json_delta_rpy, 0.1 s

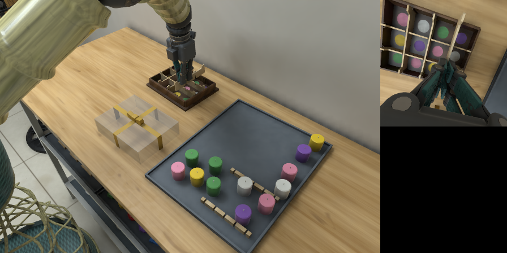R 778 -56 84, 7 1 -100, 14 -99 0, 2. Base. Camera 307 -778 675, 40 60 -69, 81 -58 -3

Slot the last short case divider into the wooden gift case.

{"arm": {"position": {"x": 0.3, "y": -0.2, "z": -2.1}, "grip": 0.00}}
